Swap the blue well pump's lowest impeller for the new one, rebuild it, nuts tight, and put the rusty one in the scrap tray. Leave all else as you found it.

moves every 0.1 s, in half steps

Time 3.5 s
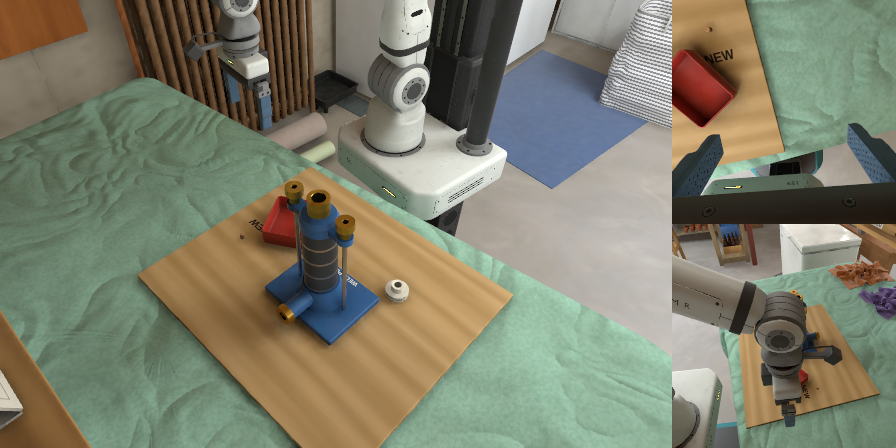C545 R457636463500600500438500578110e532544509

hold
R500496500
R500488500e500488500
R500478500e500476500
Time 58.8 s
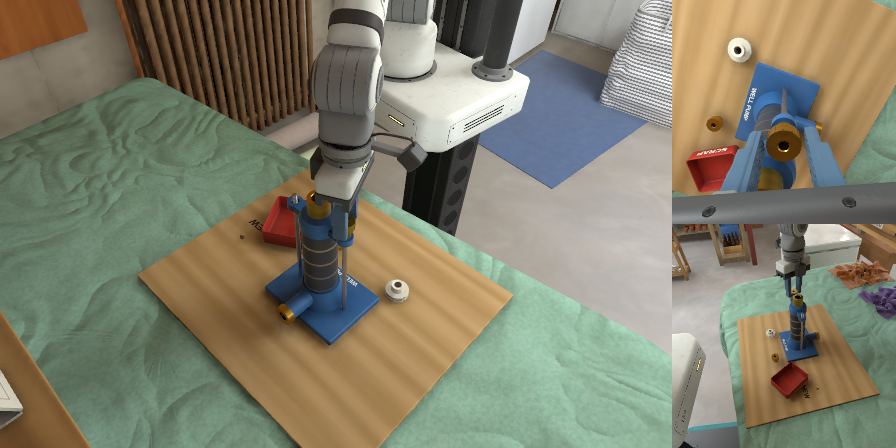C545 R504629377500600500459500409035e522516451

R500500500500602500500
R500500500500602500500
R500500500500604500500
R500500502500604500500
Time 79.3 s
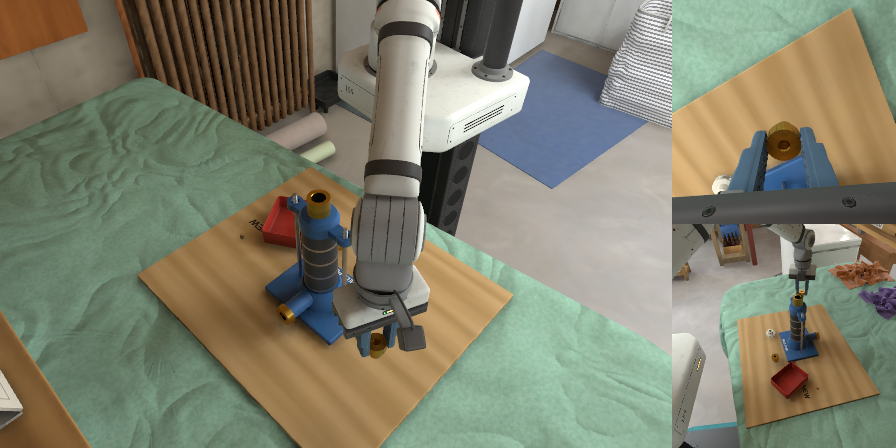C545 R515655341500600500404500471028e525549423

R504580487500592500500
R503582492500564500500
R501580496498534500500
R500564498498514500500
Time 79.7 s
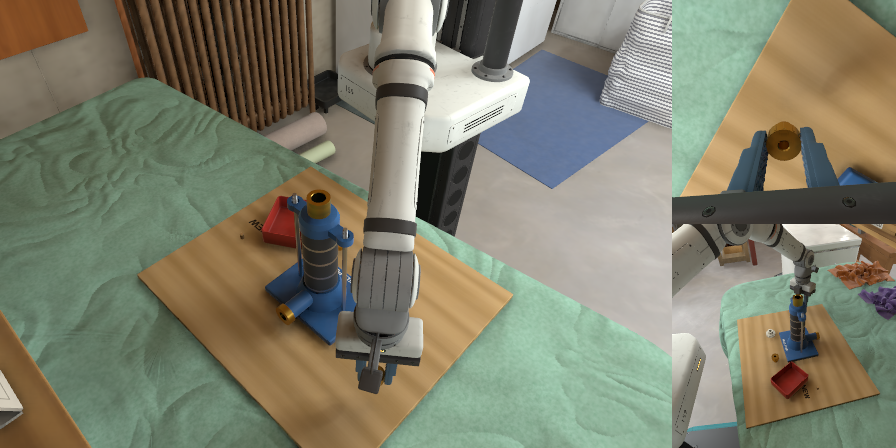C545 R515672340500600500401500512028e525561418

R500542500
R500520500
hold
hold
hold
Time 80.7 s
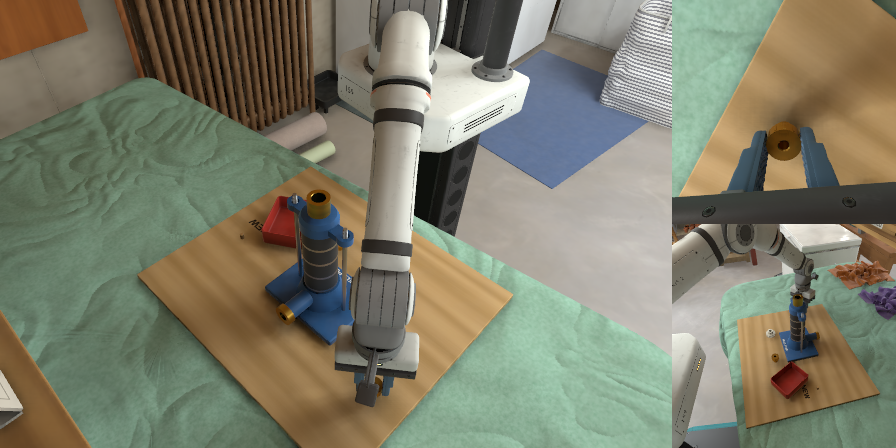C545 R515680339500600500401500512028e524567416

R500508502
hold
hold
R500500500502500500522
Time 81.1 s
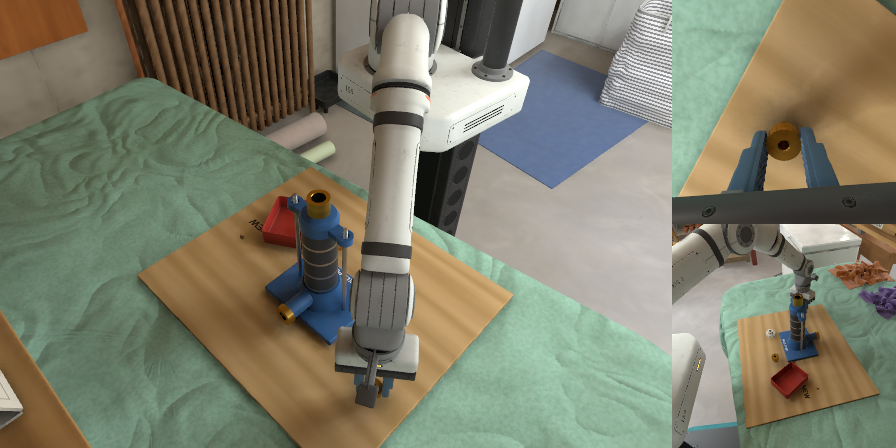C545 R515680339500600500401500512028e524568416

hold
hold
R500496500
R500478500
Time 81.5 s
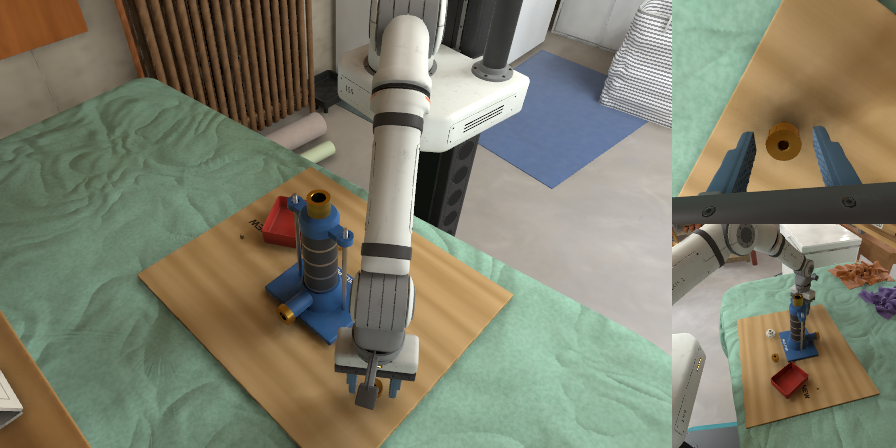C545 R515680339500600500401500512050e524568415

R500458502
R500436502500504500500
R499418504500508500500
R497406508500514500500
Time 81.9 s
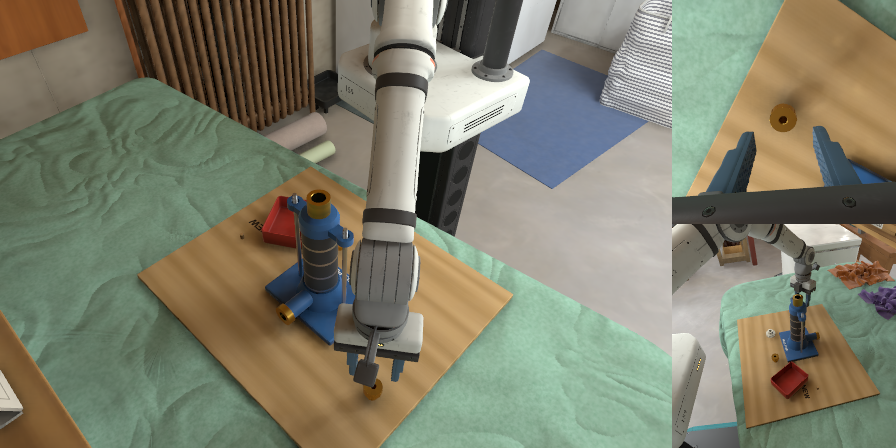C545 R515665340500600500401500516050e525559418

R494402515500520500500
R491400521500522500500
R488404530500524500500
R483408539500524500500
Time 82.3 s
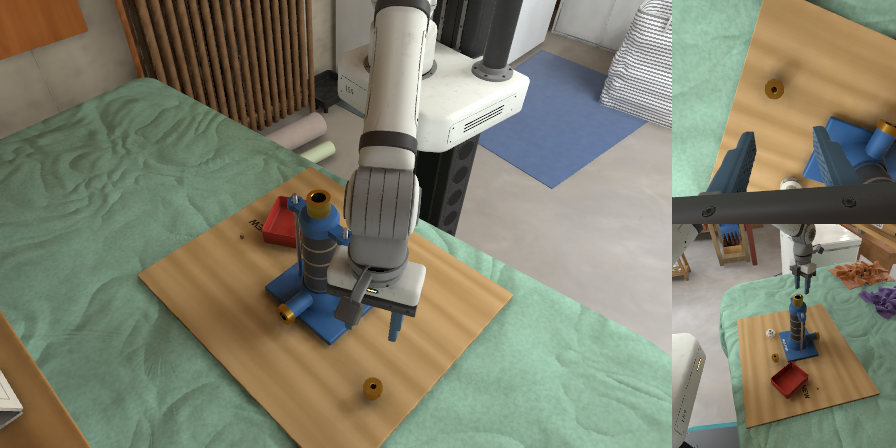C545 R512644345500600499406501533050e524543426

R480410545502524500500
R477414552502524500500
R474420558500522500500
R471428567500522502500
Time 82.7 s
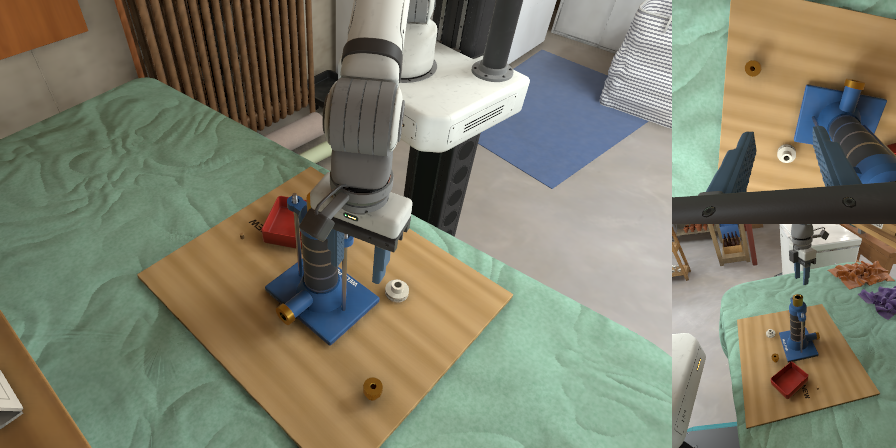C545 R507625357500600499413501549050e523527438

R469434571502524500500
R466446577502524500500
R463458582502522500500
R463476586500520500500
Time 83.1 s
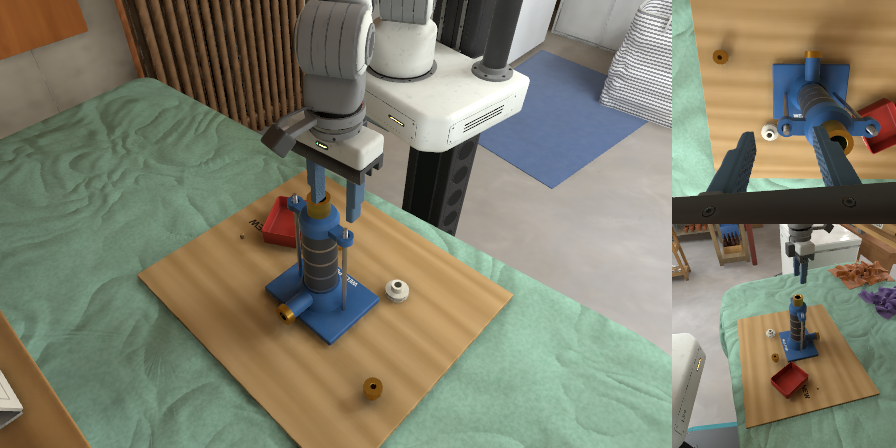C545 R499614374500600500423500563050e521514453

R465494581500518500500
R472512562502512500500
R481530541
R491546519
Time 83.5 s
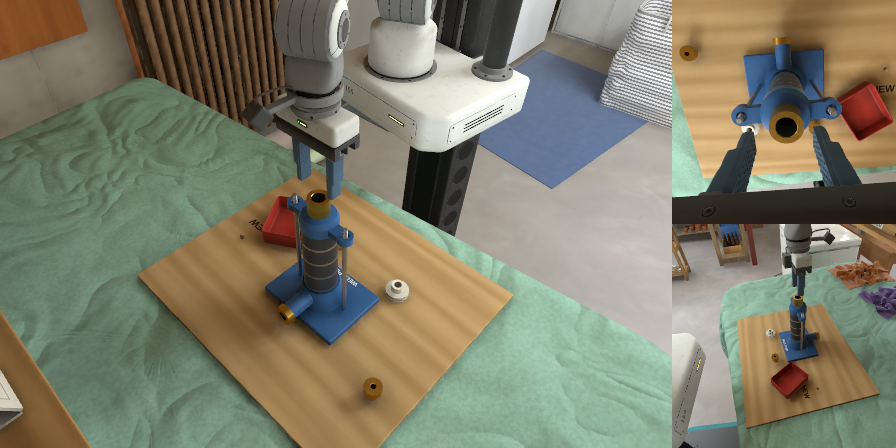C545 R494619386501600500427500569050e519509461

R497556506
R500552500
R500542500
R500522500
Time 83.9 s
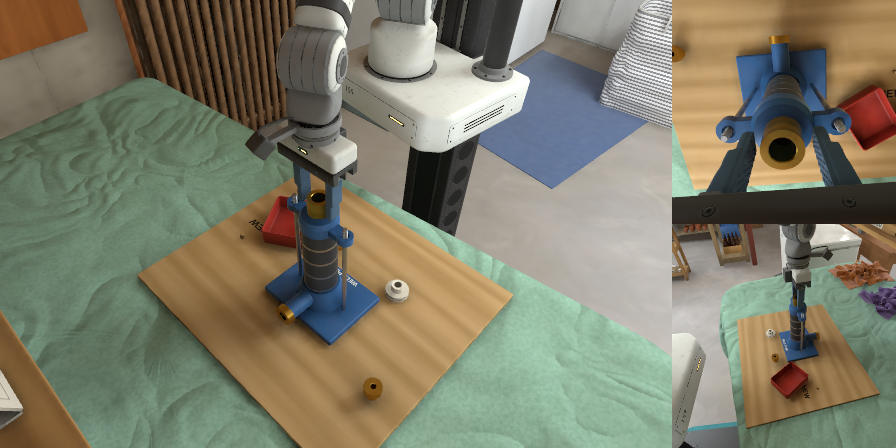C545 R494629387500600500427500568050e518512457

hold
hold
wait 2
R500500500500500500460
R500500500500500500460
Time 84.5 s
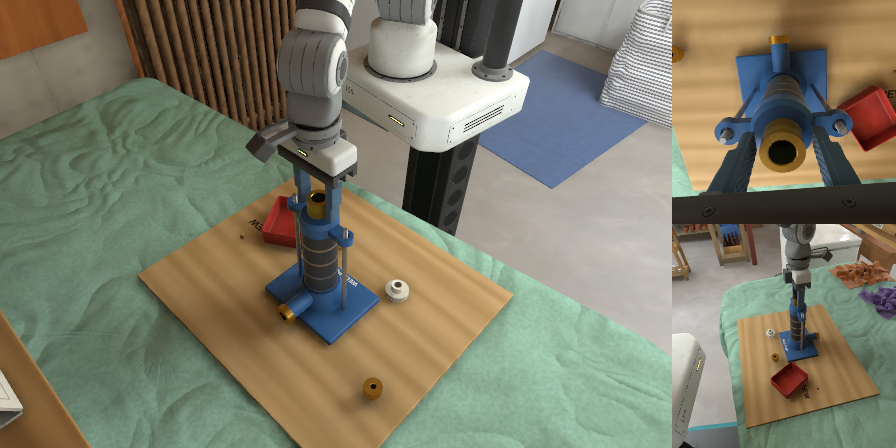C545 R494629387500600500427500568045e518512456

R500500500500500500460
R500500500500500500460
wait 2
R500496500
R500480502
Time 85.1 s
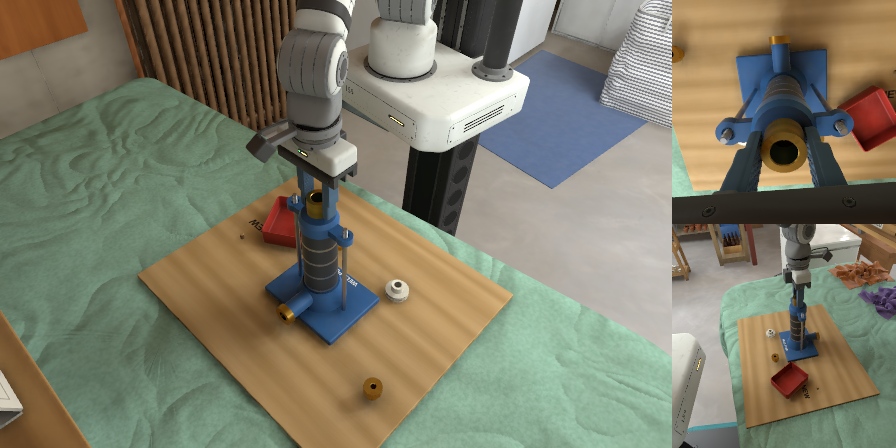C545 R494629386500600500427500568036e518512456

R500460502
R498440502
R492432503
R475444511
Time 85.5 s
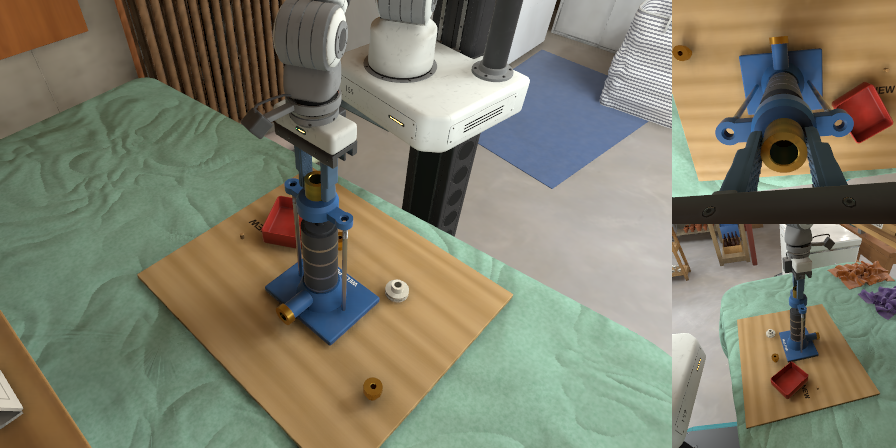C545 R493619387500600500427500568036e519509461

R456462520
R436482531500498500500
R421498539
R417518543500498500500
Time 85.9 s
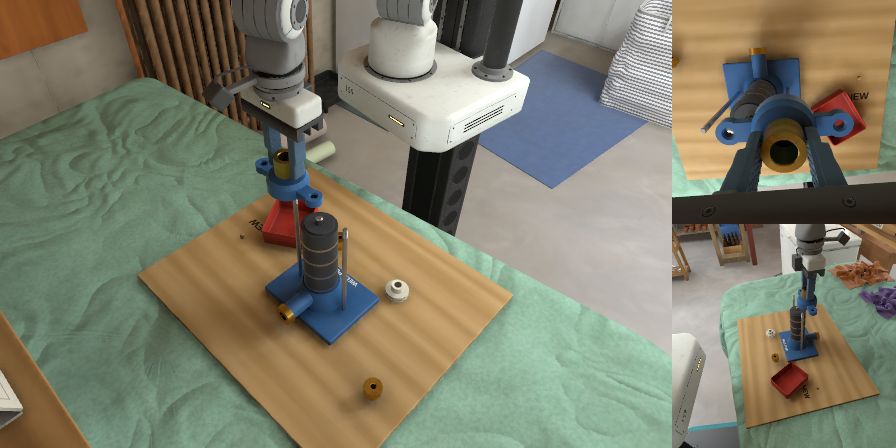C545 R480615393501600500427500568036e514508466

R419536541
R424554536500498502500
R432566533500496502500
R440574530
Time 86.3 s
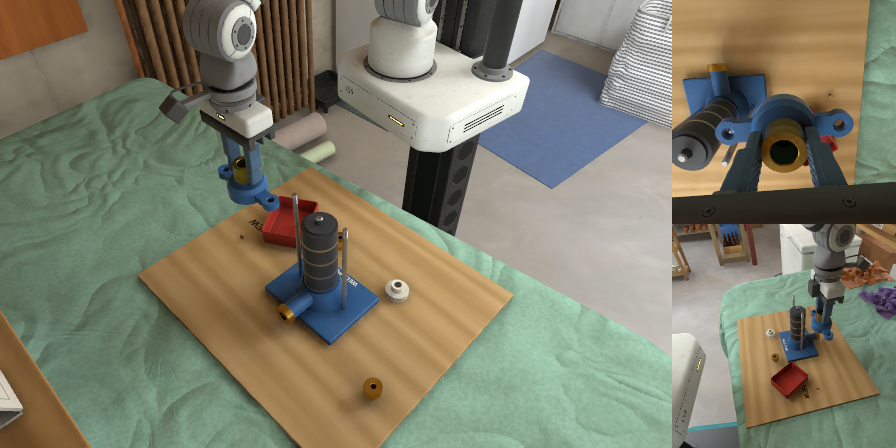C545 R463626401500600500425500566036e505511464

R447578527500498500500
R455584522500498500500
R462590517500498500500
R472594514500498500500
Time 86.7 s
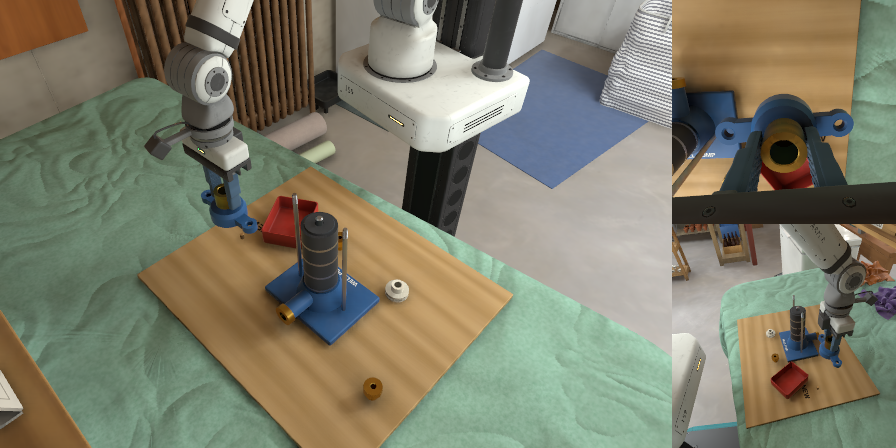C545 R453645406500600500424500565036e494520458

R481594511500498500500
R489590508
R494582503
R498562500
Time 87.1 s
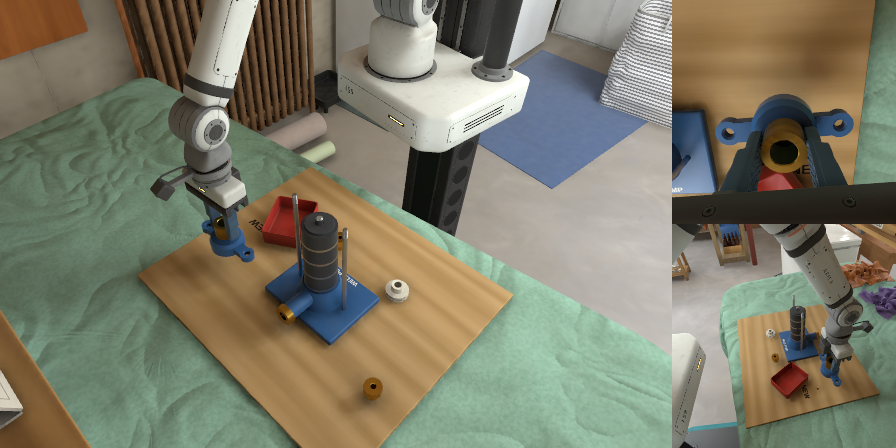C545 R449666408500600500424500565036e485532451

R500540500
R502518502
hold
hold
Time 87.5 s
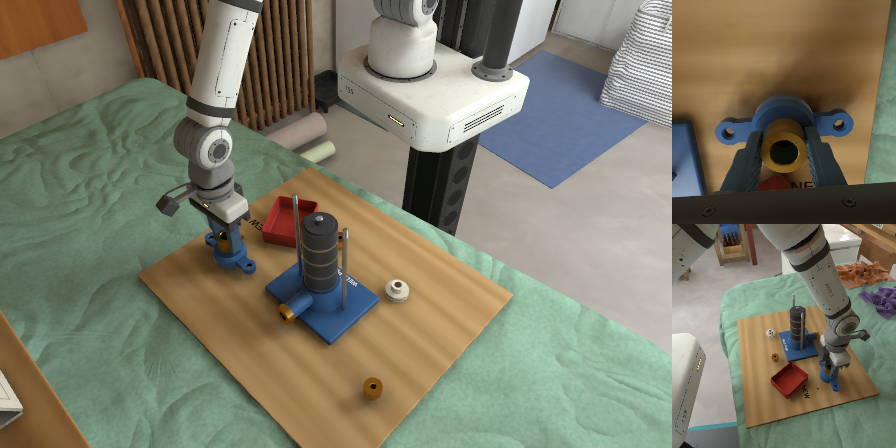C545 R449672408500600500424500565036e484536449

hold
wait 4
R502502502
R502510502
R500514502
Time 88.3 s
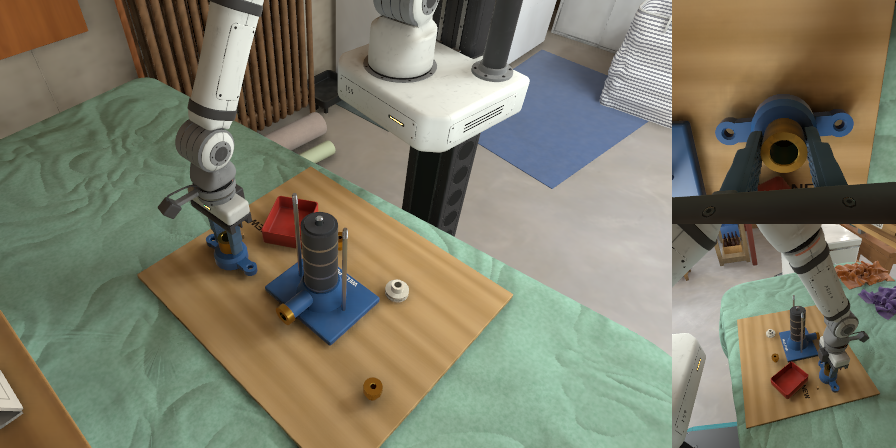C545 R450674408500600500424500565036e483537448

R500510500
R500504502
hold
hold
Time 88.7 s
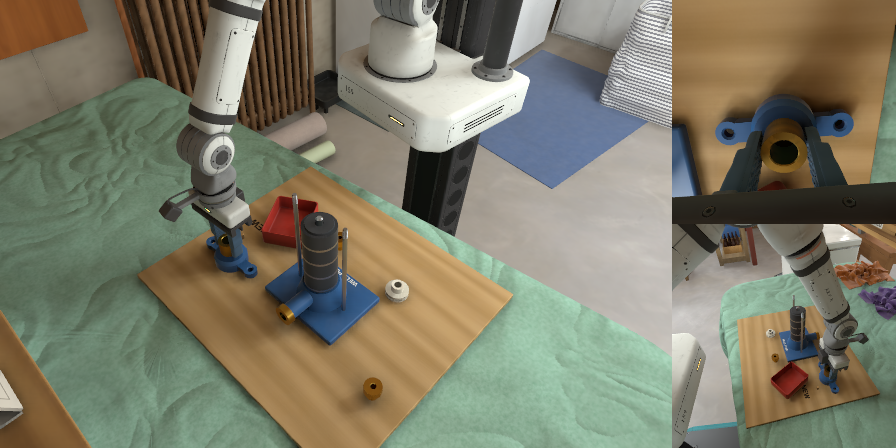C545 R450676408500600500424500564036e483539448

R500498500500498500535
hold
hold
R500494502
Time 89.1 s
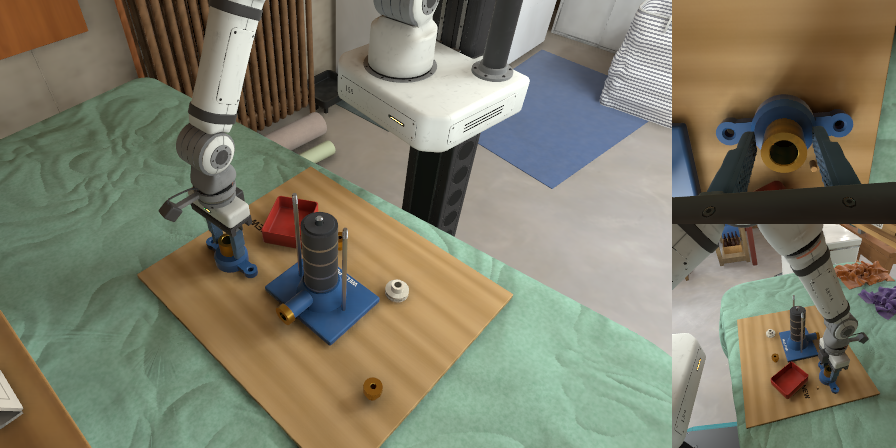C545 R449675408500600500423500564053e483538448

R502480502
R502460502
R502440500498500502500
R506430501495500505500
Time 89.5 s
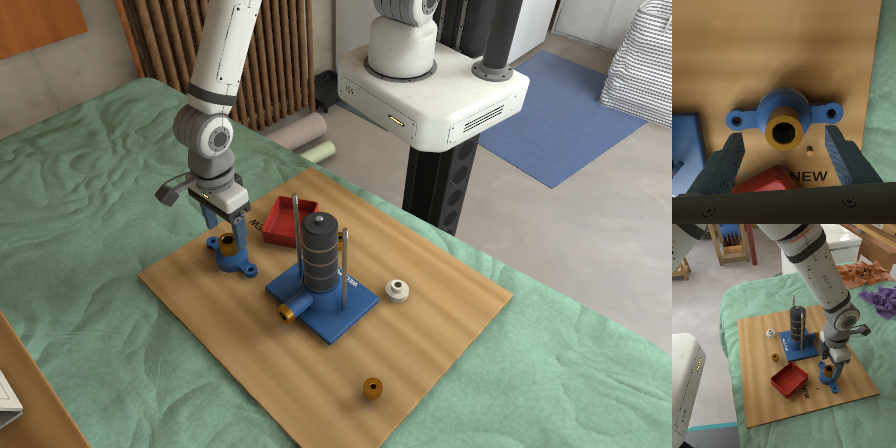C545 R450666408499600499423500564071e485533451

R521436507489498510500
R536450511482496515500
R552470515476494517500
R565486519474490520500
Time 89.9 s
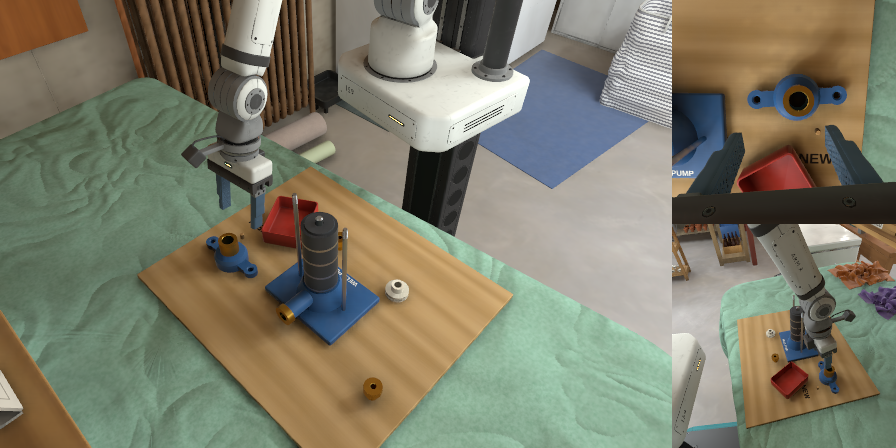C545 R459656411488598484421500561071e494520458

R570496523473490522500
R573502520472490520500
R575506516472496518500
R572508510472506518500
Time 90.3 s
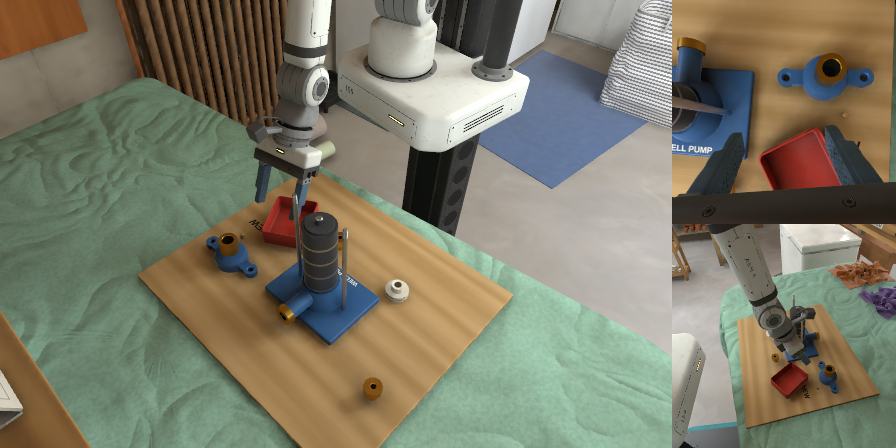C545 R475657415475590464418500557071e503515460

R567508503474514520500
R562508498476518519500
R559510488476520519500
R557510476477518521500
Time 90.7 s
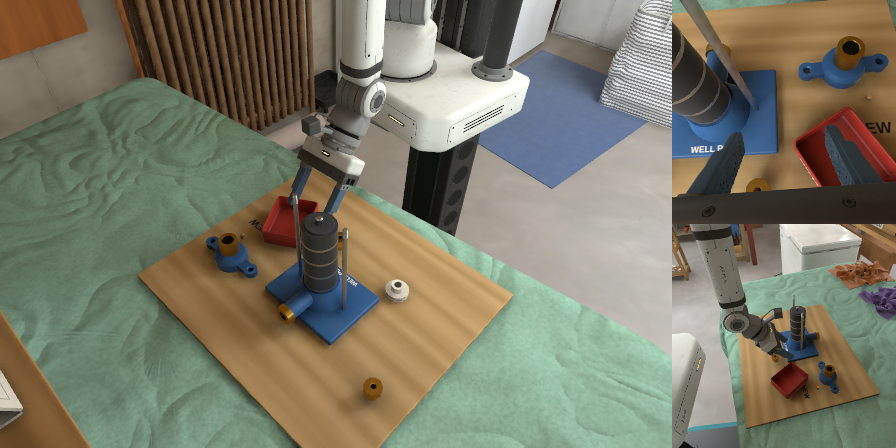C545 R488659414457577453427500568071e514519449

R557510460477514523500
R555510446475508524500
R551510441479500521500
R545510442484494516500
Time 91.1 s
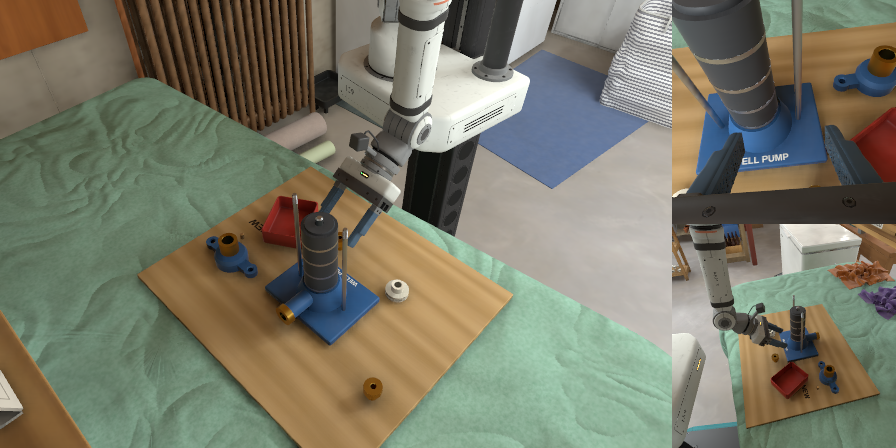C545 R500661402443560444430499571071e532531434

R528510450489492508500
R509510462496494503500
R499506478
hold
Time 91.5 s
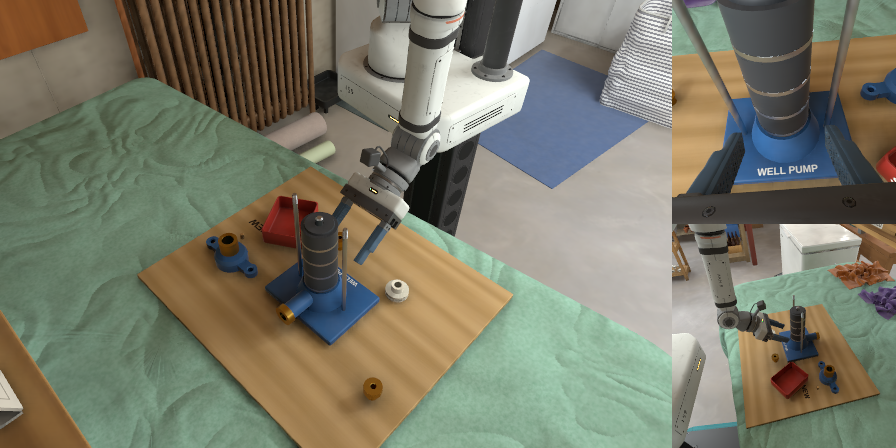C545 R502663395444557441427500569071e536536430

hold
hold
hold
hold
R488506487
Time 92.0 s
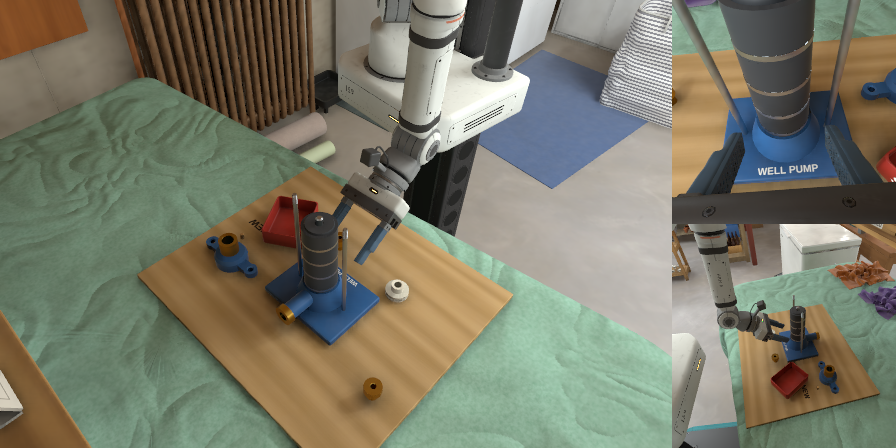C545 R502663395444557440427500569071e536536430

R476512473
R467516464
R465514462
R469512468
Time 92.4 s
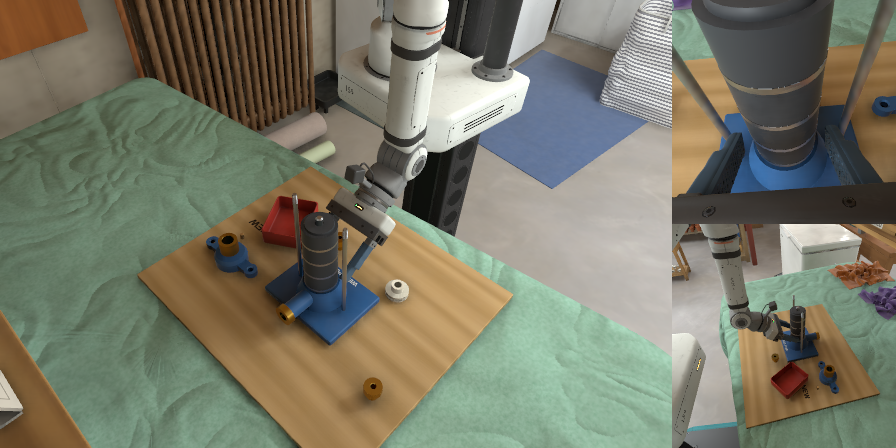C545 R495666388444557441427500569071e530539428

R479508477
R490504485
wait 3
R500498500500500500460
R500498500500500500460
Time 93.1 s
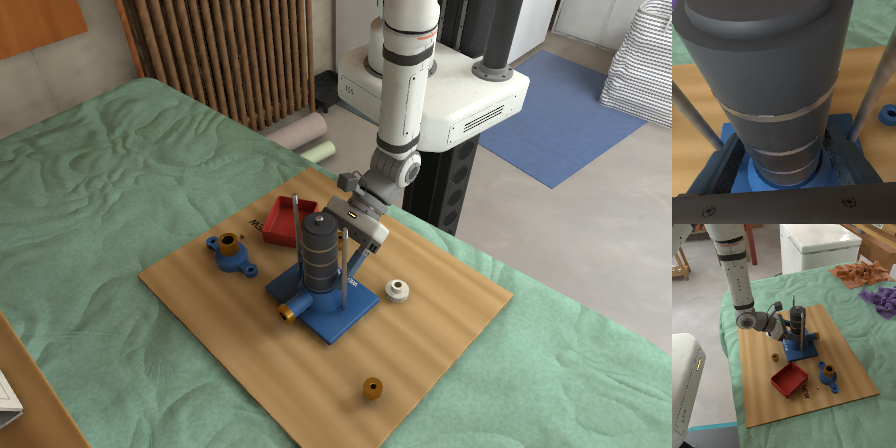C545 R493667385444557441427500569071e527540427

R500500502500500500460
hold
R500500500
hold
hold
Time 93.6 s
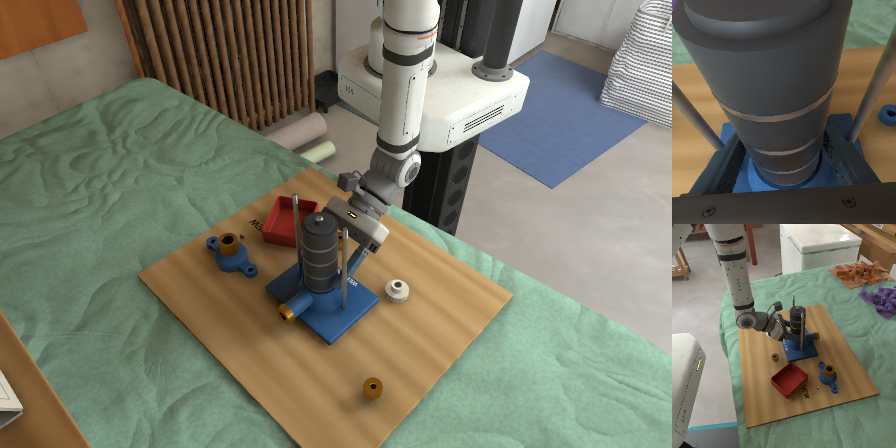C545 R493667385444557441427500569064e527540427

R500500500500500500460
R500500500500500500460
R500500500500500500490
R500490500500500500490
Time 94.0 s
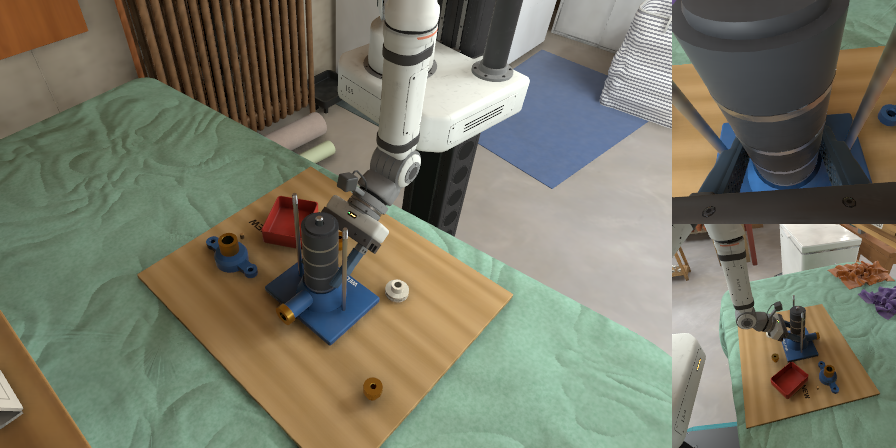C545 R493667385444558441427500569058e527540427

R500472500500500500490
R500450500
R500434502
R500424502
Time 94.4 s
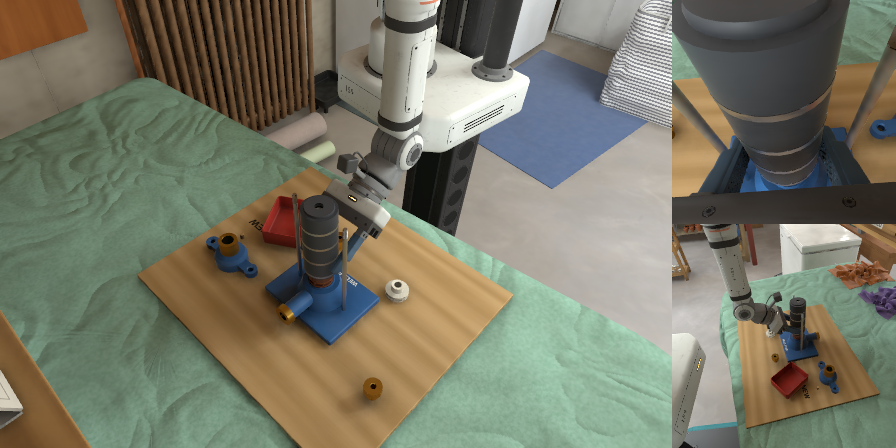C545 R493656385444558441427500569058e528532433

R500418502
R500416502
R500416502
R500416500
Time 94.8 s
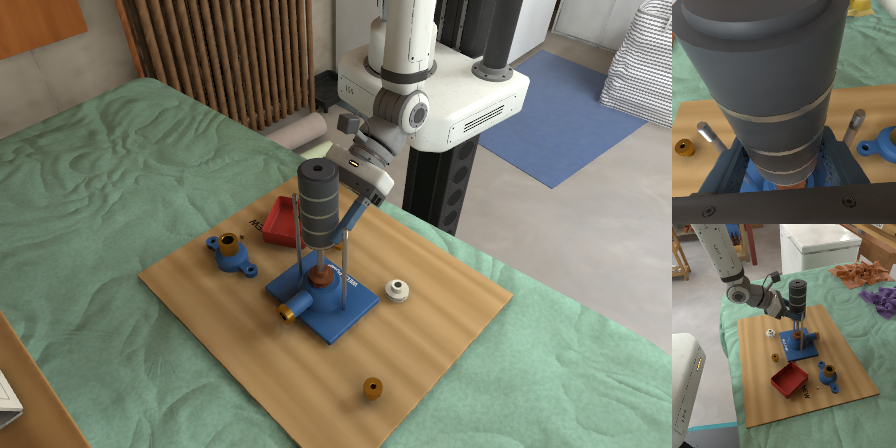C545 R493638385444558441427500569058e529517448

R500416500
R504420499498500500500
R512430498
R526446498
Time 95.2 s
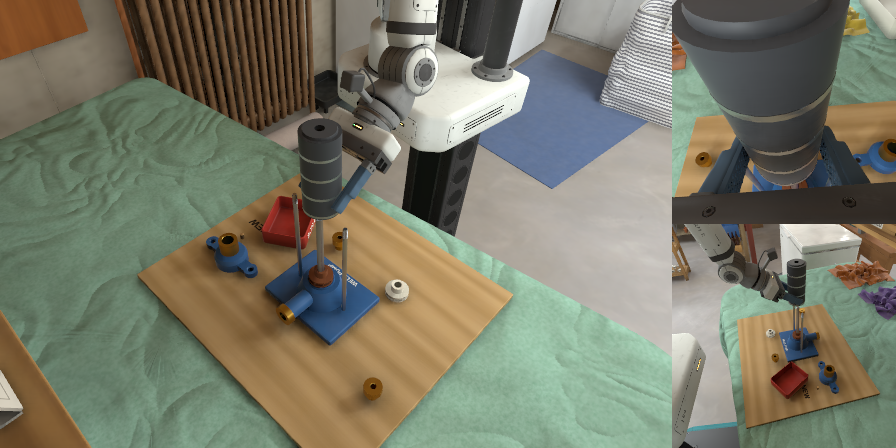C545 R495622385444557440427500569058e532506463

R542464496
R558484494
R572504492
R577524486
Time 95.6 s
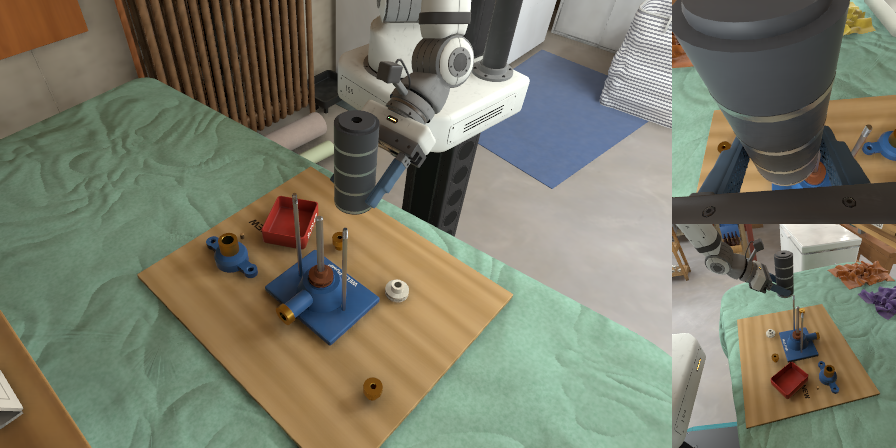C545 R508620384444557440427500569058e538505466

R571540474
R557556462
R542570452
R531578443
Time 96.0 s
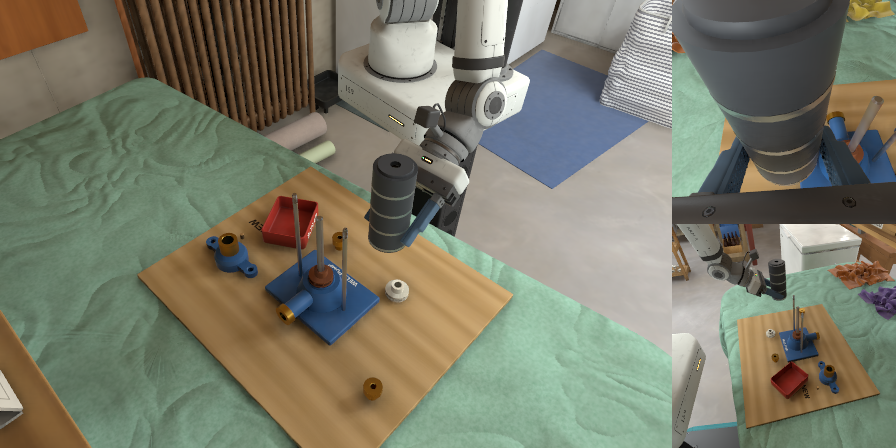C545 R520634375443557441428500569058e546514452

R520580441
R512582442
R506582443
R505586447
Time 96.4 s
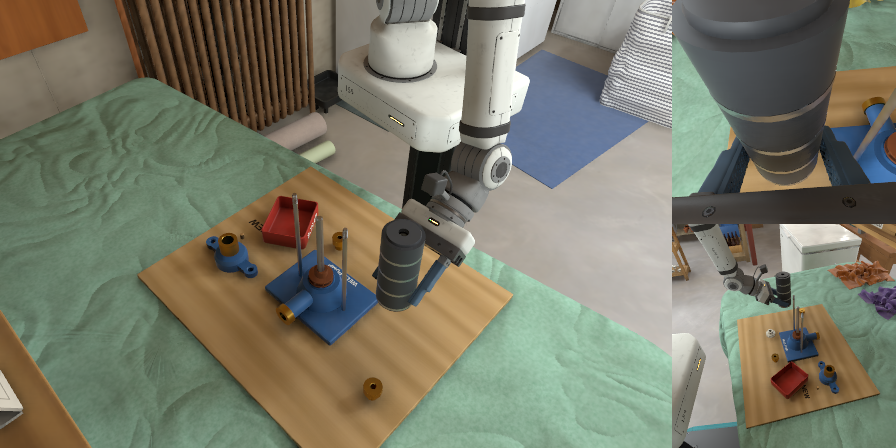C545 R522652362443557441428500569058e549530435

R506588453
R503586465
R501578478
R501564490
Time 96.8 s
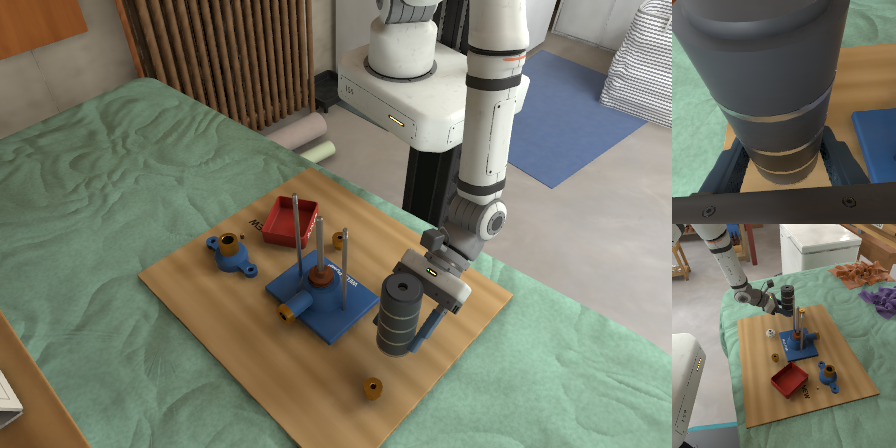C545 R523671355444557441427500569058e551548424

R500548498
R500530502
hold
hold
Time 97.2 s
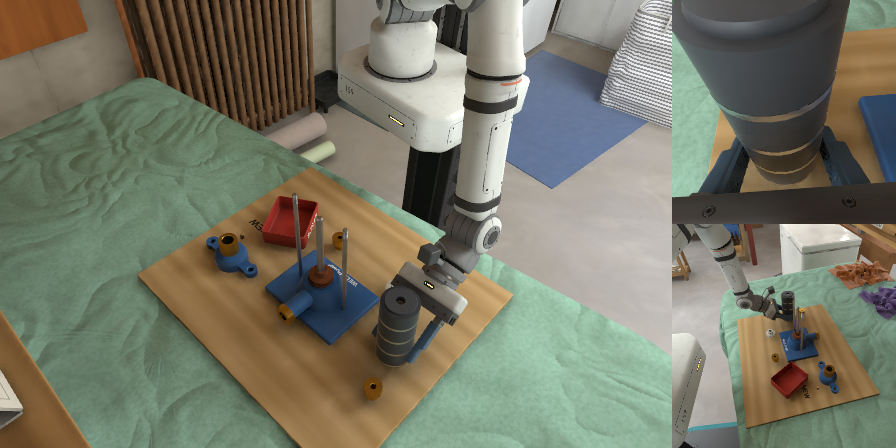C545 R523677355444557440427500569058e551554421

hold
R500498500
hold
hold
R500498500
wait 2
R500508500
R500516500
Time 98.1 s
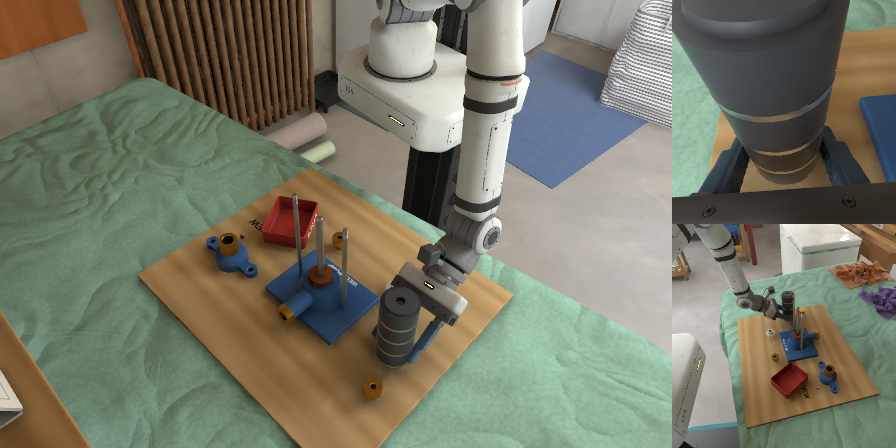C545 R523677355444557440427500569058e551555420

R500518500
R500514502
R500506502
R500504500
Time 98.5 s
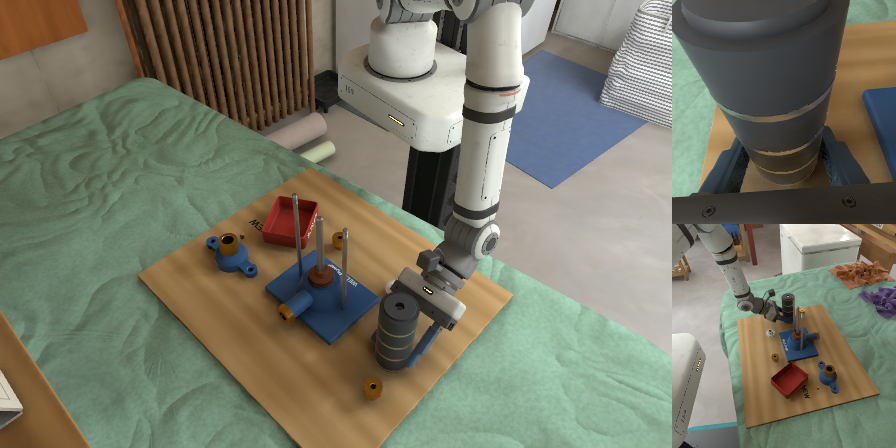C545 R523680355444557440427500569058e551557419

hold
hold
R500502500500500500511
R500500500
hold
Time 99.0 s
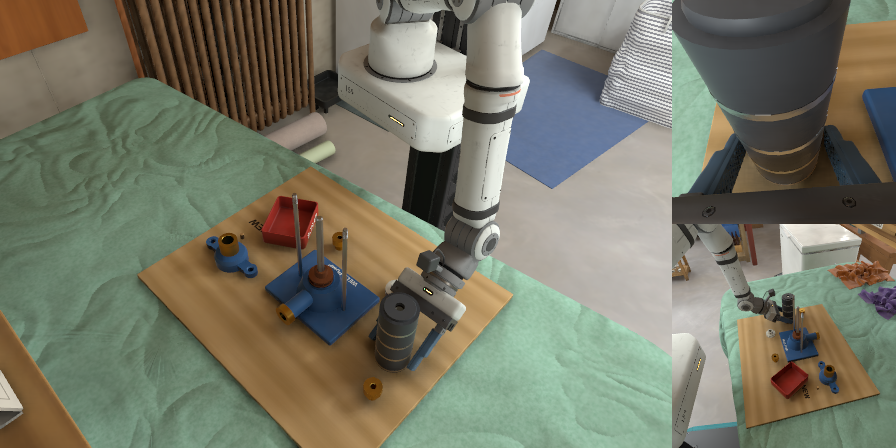C545 R523680355444557440427500569069e551557419

R501498504
R512494515
R528488528
R545482546
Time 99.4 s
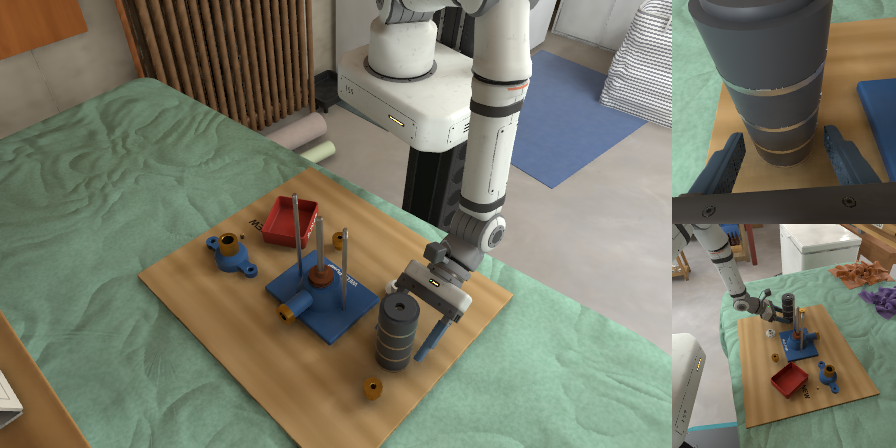C545 R527678359444557440427500569069e554556420

R552476560
R543470563
R525464563
R494456557
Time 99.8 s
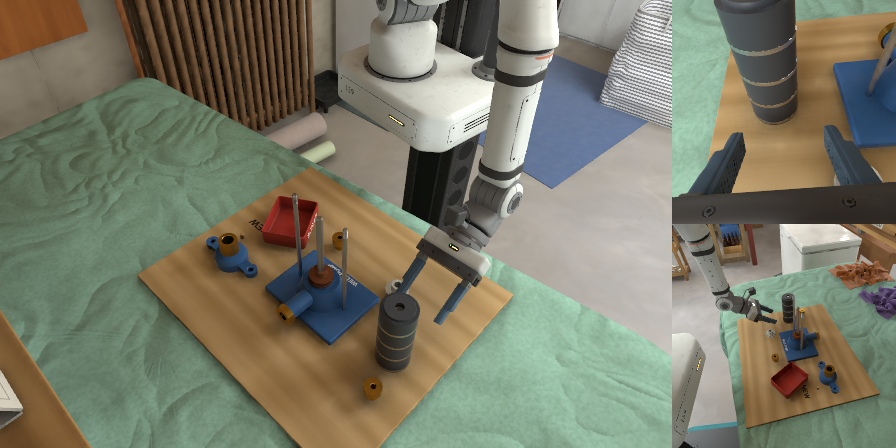C545 R535671373444557440427500568069e562547426

R465448553
R440446548
R426450546
R416460548
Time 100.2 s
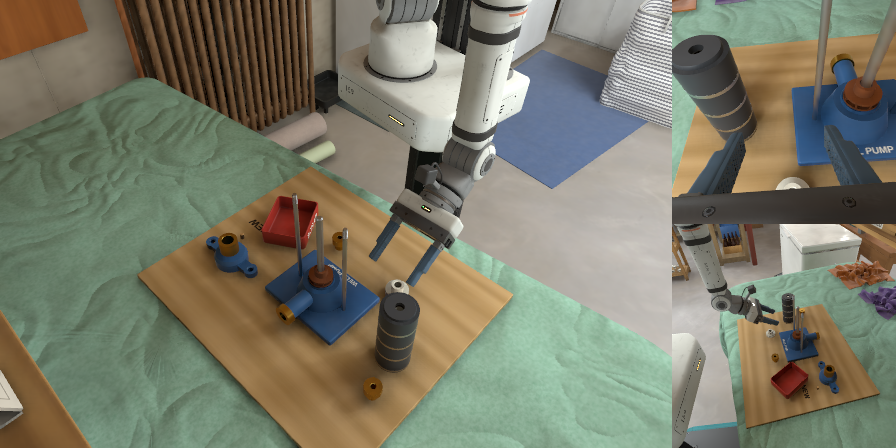C545 R521660384444557440427500568069e553535432

R412472548
R413486544
R422498537
R440508520
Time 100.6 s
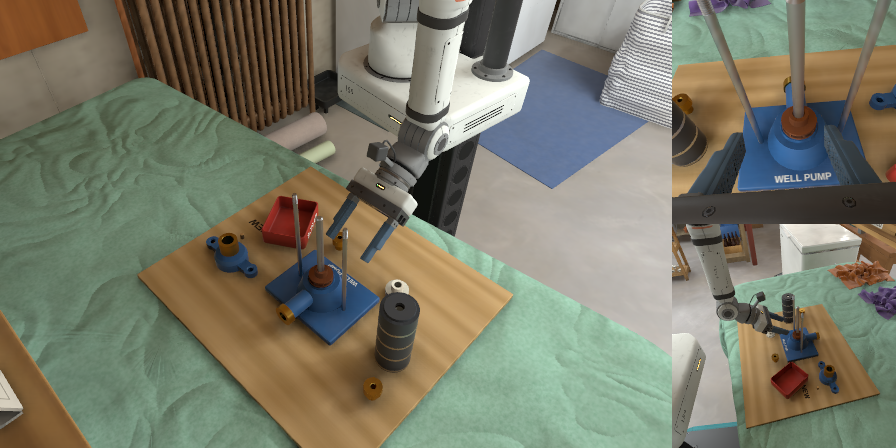C545 R503658392444557440427500568069e538530434

R458512504
R479508497
hold
R500498500
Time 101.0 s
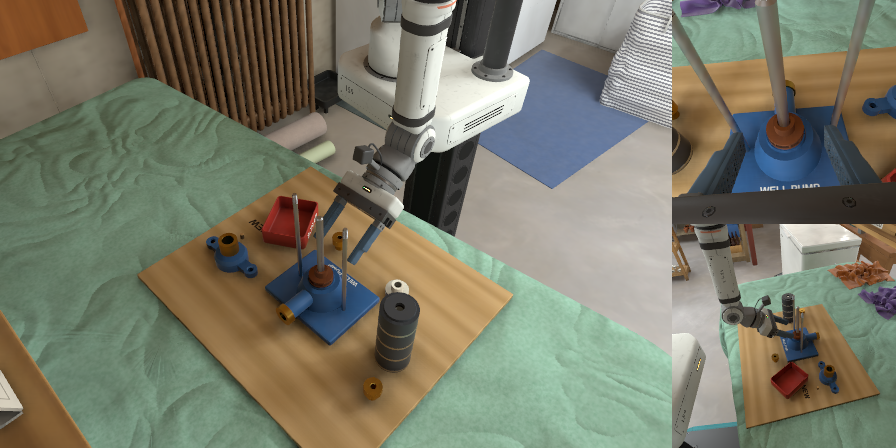C545 R499659392444557440427500568069e533532433

hold
R498500498500500500469
R491506491
R483514482
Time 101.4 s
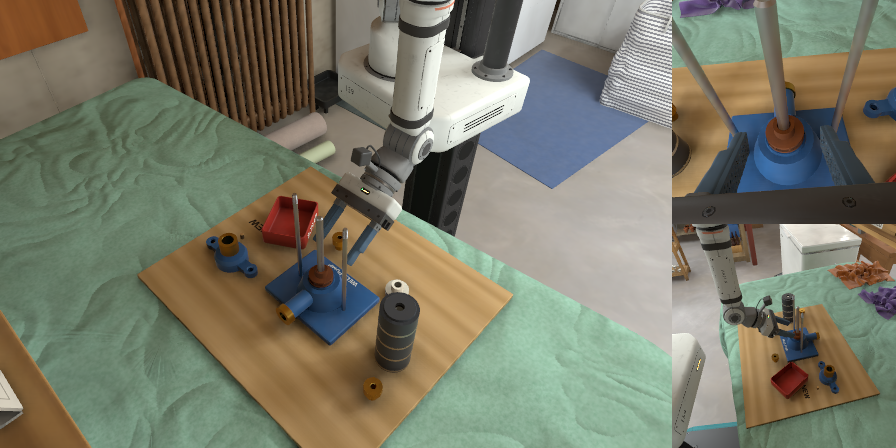C545 R498660391444557440427500569058e532533432

R478522475
R476524473
R479518477
R486512484
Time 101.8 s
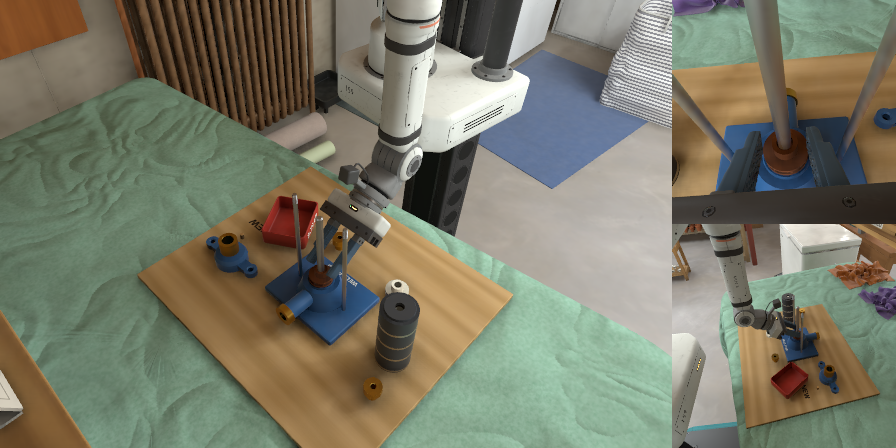C545 R493665385444557440427500569038e528537429

R493506491
R498502498
hold
hold
R500500500500500500462
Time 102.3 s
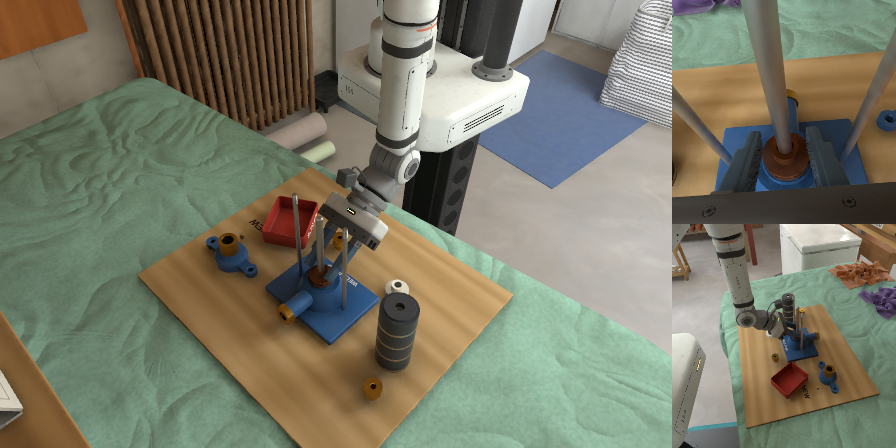C545 R493665385444557440427500568038e527538429

hold
hold
hold
hold
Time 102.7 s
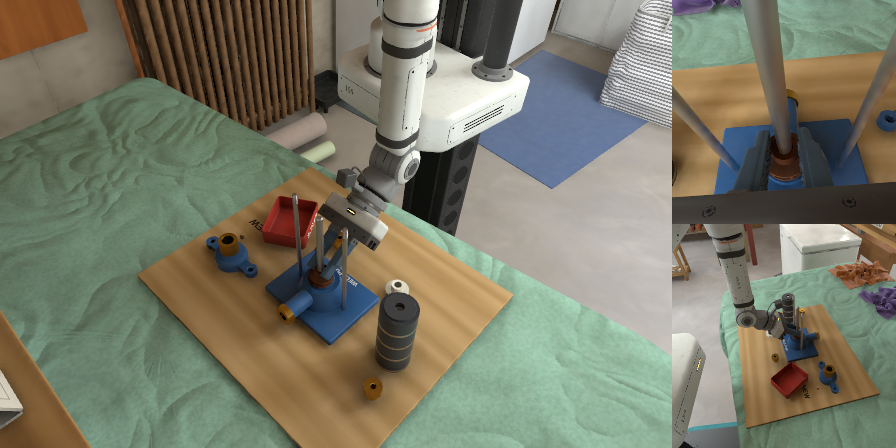C545 R493665385444557440427500568022e527538429

hold
R500496500
R500480500
R500460502
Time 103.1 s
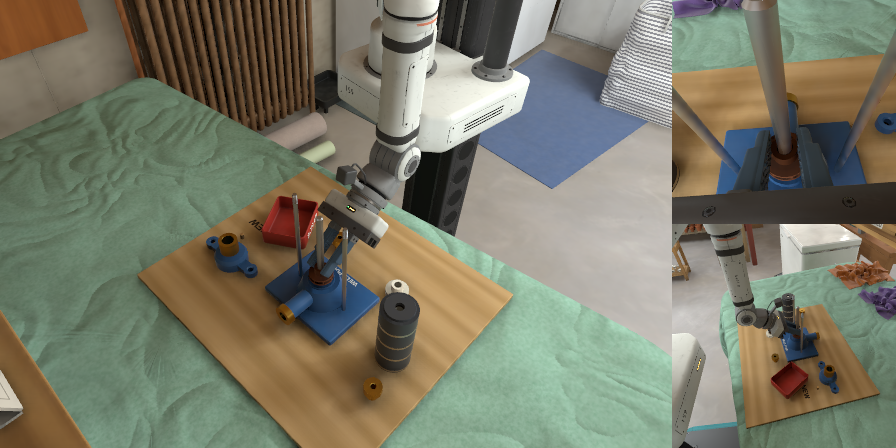C545 R493662385444557440427500569022e527537430

R500438502
R500424500
R500416500
R500416500
